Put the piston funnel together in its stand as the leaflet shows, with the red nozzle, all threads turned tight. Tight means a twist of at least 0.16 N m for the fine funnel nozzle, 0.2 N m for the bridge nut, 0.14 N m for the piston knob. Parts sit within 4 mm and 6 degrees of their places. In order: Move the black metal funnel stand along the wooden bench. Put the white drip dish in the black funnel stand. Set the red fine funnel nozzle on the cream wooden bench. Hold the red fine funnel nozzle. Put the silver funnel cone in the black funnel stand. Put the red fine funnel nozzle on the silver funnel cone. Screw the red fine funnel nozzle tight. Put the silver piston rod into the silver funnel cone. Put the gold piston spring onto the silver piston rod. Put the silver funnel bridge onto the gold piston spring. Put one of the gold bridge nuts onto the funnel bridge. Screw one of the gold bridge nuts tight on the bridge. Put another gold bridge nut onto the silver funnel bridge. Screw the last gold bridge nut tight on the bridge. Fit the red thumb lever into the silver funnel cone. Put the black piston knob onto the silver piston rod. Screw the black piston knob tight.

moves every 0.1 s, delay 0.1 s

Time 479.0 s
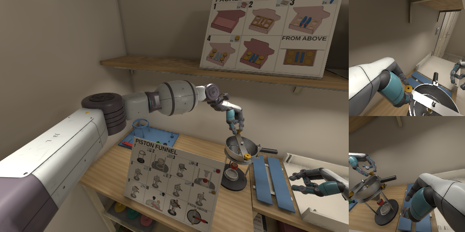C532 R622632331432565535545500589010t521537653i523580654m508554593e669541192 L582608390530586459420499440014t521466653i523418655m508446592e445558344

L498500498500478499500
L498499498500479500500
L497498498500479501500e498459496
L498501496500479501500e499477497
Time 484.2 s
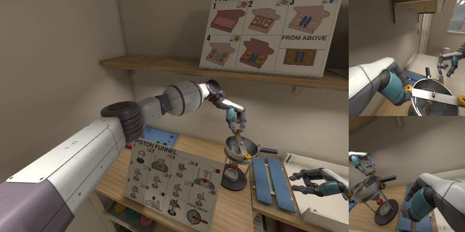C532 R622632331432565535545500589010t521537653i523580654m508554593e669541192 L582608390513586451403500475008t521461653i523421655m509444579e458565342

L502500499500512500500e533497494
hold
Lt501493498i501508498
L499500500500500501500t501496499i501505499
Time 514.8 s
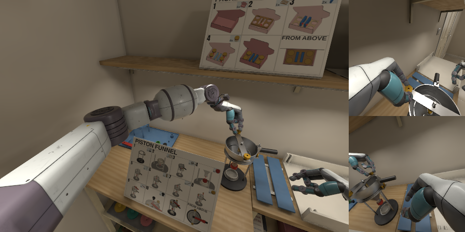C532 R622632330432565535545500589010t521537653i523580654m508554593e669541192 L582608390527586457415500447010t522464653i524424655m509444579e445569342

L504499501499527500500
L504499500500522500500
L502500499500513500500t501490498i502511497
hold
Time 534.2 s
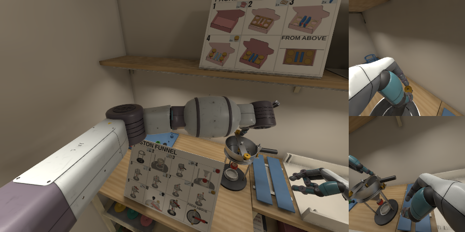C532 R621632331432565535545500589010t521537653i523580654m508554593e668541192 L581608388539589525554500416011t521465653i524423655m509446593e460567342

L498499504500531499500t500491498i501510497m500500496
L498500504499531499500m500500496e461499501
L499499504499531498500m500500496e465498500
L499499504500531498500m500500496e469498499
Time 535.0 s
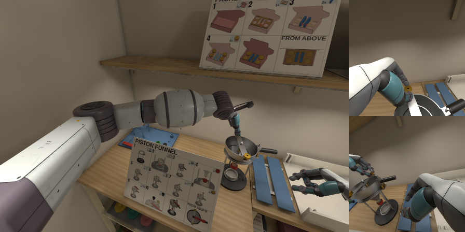C532 R622632331432565535545500589010t521537653i523580654m508554593e669541192 L581608389544589487472500404008t522464653i524424654m509446583e437565343

L502499504500530498500
L502498504500530498500m500499498
L503498504499530499500
L503499503499530499500
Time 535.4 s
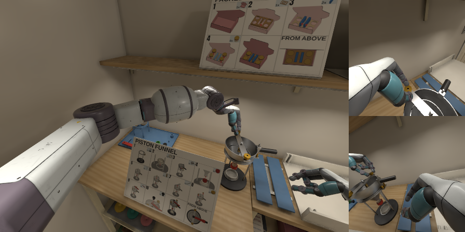C532 R622632331432565535545500589010t521537653i523580654m508554593e669541192 L581608390535589470435500424009t522464653i524425654m509446579e438567343

L504499503499531499500
L504499502500531499500
L504498502500529499500
L503498501500525499500e545494497
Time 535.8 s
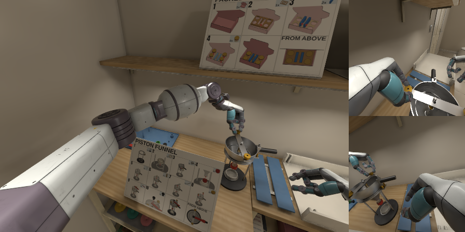C532 R622633331432565535545500589010t521537653i523580654m508554593e669541192 L582609390519589458409500458009t522464653i524425654m509445579e453572342

L502499501499516499500
L501498501500507500500
hold
L499498500
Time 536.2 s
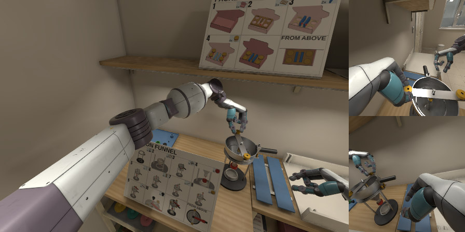C532 R621633331432565535545500589010t521537653i523580654m508554593e668541192 L582608390509588454402500481009t522464653i524425654m509445579e465571341

Lt499491498i501508498m500499500
Lt500496499i501504499
Lt500501500i500501500m500501500
Li500500499m500501500
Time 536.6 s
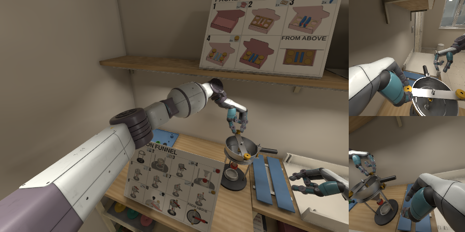C532 R622632331432565535545500589010t521537653i523580654m508554593e669541192 L582608390509589454402500481010t522464653i524424655m509444579e465571341

Lt500501500i500499500
Lt500501500
Lt501502500i500498500
Lt500502500
Lt500501500
Lt500499500i500498500m500500504
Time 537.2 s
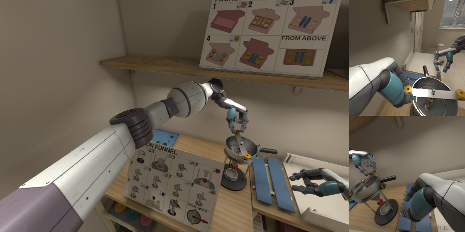C532 R622633331432565535545500589010t521537653i523580654m508554593e669541192 L582608390509589454402500481014t522467653i524421655m509445579e465570341

Lm500500507
Li499498500m500500507
Lt499499500m500499506
L498500501500490500500m499499505
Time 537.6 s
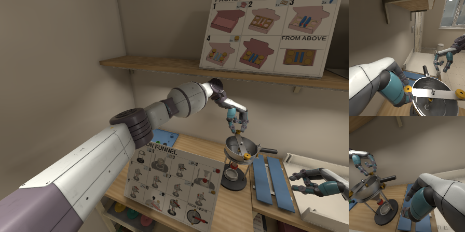C532 R622632331432565535545500589010t521537653i523580654m508554593e669541192 L582608390509589454402500481014t522466653i523419655m509446586e465570341

L496500501500475501500
L494500499500468500500m500500503e441493506
L495499497500468499500m500500502e447483505
L496499496500469499500m500500502
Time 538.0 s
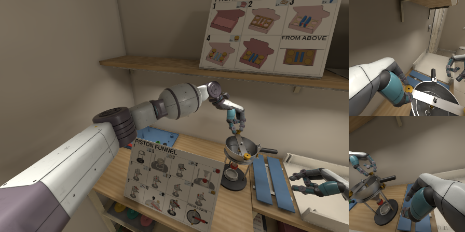C532 R622632331432565535545500589010t521537653i523580654m508554593e669541192 L582608390522589460413499450014t521466653i523418655m509445590e451570342

L498502496500470500500m500500502
L499501496500471500500e476492499
L498500496500471500500e484498499
L497502496500470500500
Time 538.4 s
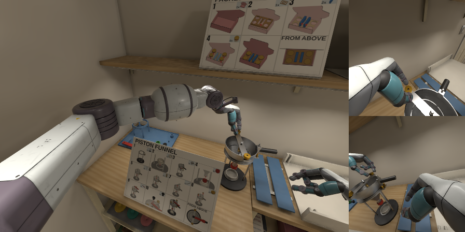C532 R622632331432565535545500589010t521537653i523580654m508554593e669541192 L581608390537589472441499419014t521466653i523418655m509445592e437563343

L498500496500469500500
L499500496500466501500
L500500496500464501500
L501501495501459502500e531500502
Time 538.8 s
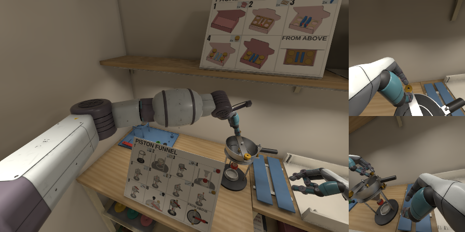C532 R622632331432565535545500589010t521537653i523580654m508554593e669541192 L581608389547588491483499401014t521466653i523418655m509445592e436563343

L502501494501452502500e548498501
L503500494501451502500e559499499
L503500495500456502500e561501496
L502502496500470503500
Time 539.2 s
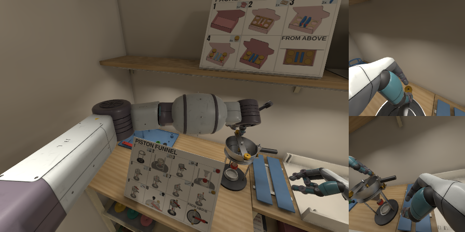C532 R622632331432565535545500589010t521537653i523580654m508554593e669541192 L581608388544587521545499411014t521466653i523418655m509445593e451564343

L501501498500485503500
hold
hold
hold
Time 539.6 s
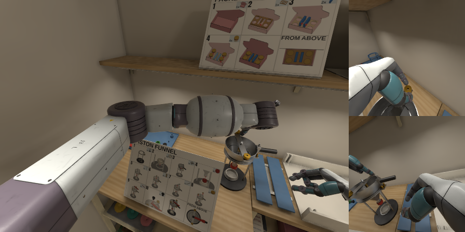C532 R622633331432565535545500589010t521537653i523580654m508554593e669541192 L581608388537588528561499421014t521466653i523418655m509445593e463564342

hold
hold
L501502500
hold
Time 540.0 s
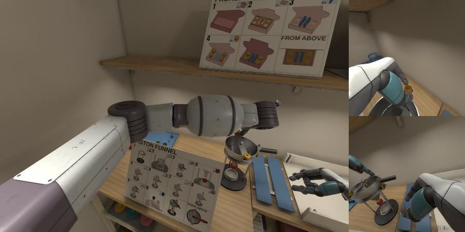C532 R622632331432565535545500589010t521537653i523580654m508554593e669541192 L581608388537588529561500421014t521466653i523418655m509445593e463564342

hold
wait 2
Li500501500
Li500504500
L500500501
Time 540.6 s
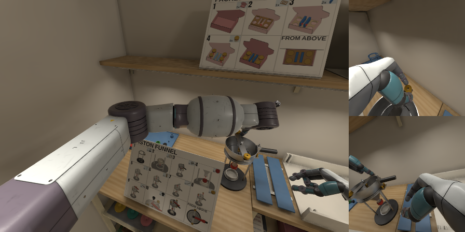C532 R622632331432565535545500589010t521537653i523580654m508554593e669541192 L581608388537588528561500421014t521466653i523419655m509445593e464564342

Li500504500
Li500504500
Li500505500
Lt501496499i501502499
Lt501492498i501505498m500501497
Lt501488497i501508497m500501496
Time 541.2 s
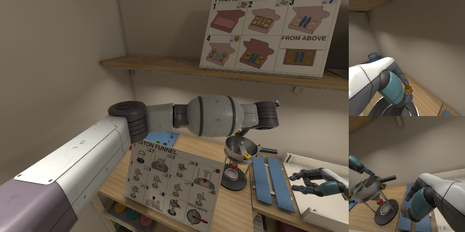C532 R622632331432565535545500589010t521537653i523580654m508554593e669541192 L581608388537588528561500421012t521466653i523423655m509445593e464564342

Lt501490498
Lm500500496
Lm500500496
Lm500500496
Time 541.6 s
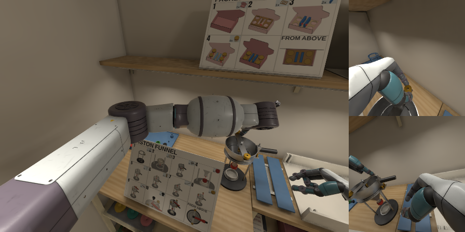C532 R622632331432565535545500589010t521537653i523580654m508554593e669541192 L581609388537589528561500421010t521465653i524423655m509446588e464564342

Lm500500496
L500500500500502500500
L499500501500509500500m500500496
L498500502500518500500
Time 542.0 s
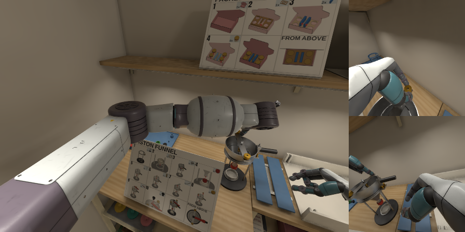C532 R622632331432565535545500589010t521537653i523580654m508554593e669541192 L581608388537589528561500421010t521464653i524423655m509446583e463564342

L498499503500525499500m500499497e464496504
L498499504500529499500
L498499504500531499500
L498500504500531499500e462499500
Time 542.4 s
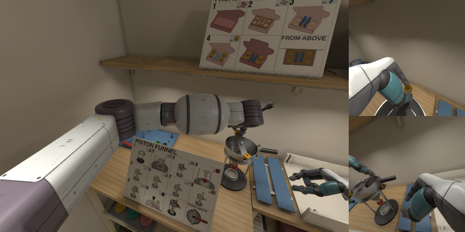C532 R622632331432565535545500589010t521537653i523580654m508554593e669541192 L581608388543589516534500406010t522465653i524423654m509445580e452563343

L499500504500531498500e466497499
L499499504500531498500
L499499504499532499500
L500499504499532499500
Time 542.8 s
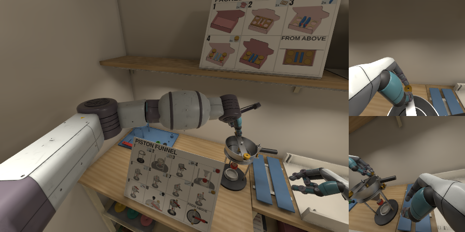C532 R622632331432565535545500589010t521537653i523580654m508554593e669541192 L581609389546589496491500400010t522465653i524423654m509445579e439562343

L501499504499531498500
L502499503500531498500e498499500
L502499503500530498500e504499501
L502499503500529498500
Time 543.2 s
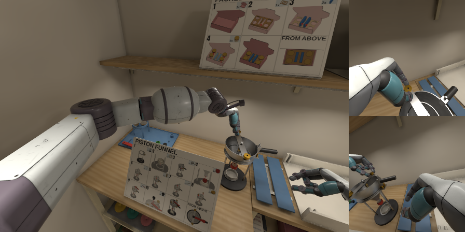C532 R622633331432565535545500589010t521537653i523580654m508554593e669541192 L581609389539589476450499414010t522464653i524423655m509445579e436562343

L502499503499529498500
L503498503499530499500
L504499503500531499500
L504499502500531499500
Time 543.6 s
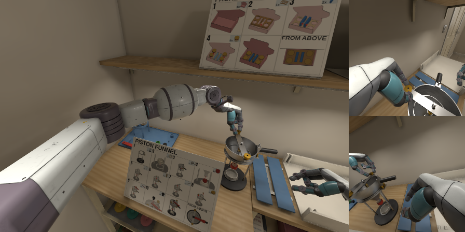C532 R622632331432565535545500589010t521537653i523580654m508554593e669541192 L582609390527589462419500441010t522464653i524423655m509445579e444567343

L504499501500528499500
L503499500499523500500e545494496
L502499500499514500500
L500498500500506500500
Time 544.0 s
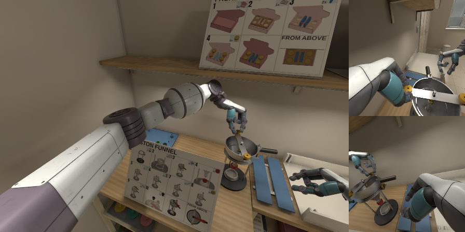C532 R622632331432565535545500589010t521537653i523580654m508554593e669541192 L582609390512588455403500476010t522464653i524423655m509445579e461570341

hold
hold
L500499500
hold
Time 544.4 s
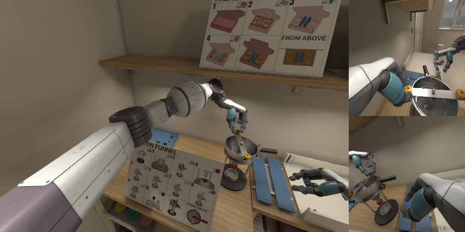C532 R622632331432565535545500589010t521537653i523580654m508554593e669541192 L582609390509588454402501481010t521464653i524423655m509445579e465569341

hold
hold
L499499501
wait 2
Lt500493498i501507498m500499499
Lt500497499i501503499m500500499
Lt500501500i500499500m500501500
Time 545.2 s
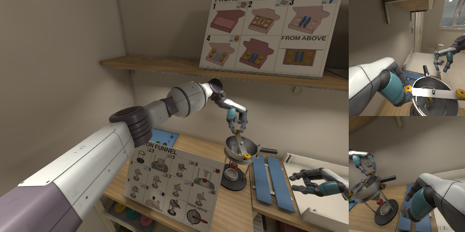C532 R622632331432565535545500589010t521537653i523580654m508554593e669541192 L582609390509588454402500481010t521464653i524423655m509444579e465569341

Lm500501501
L500499500t500501500
Lt500501500i500499500
Lt500502500
hold
L500500500500499501500t500501500i499498500m500500502
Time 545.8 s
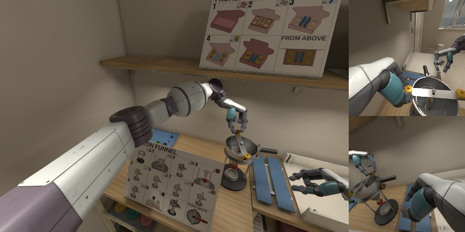C532 R622633331432565535545500589010t521537653i523580654m508554593e669541192 L582608390509588454402500481013t521467653i524421655m509445580e465569341

L499500500500487501500t500499500m500501507
L497500499500473501500m500501507
L494500498500467500500i500499500m500500504e440489506
L495498497500469499500m500500503e449479505
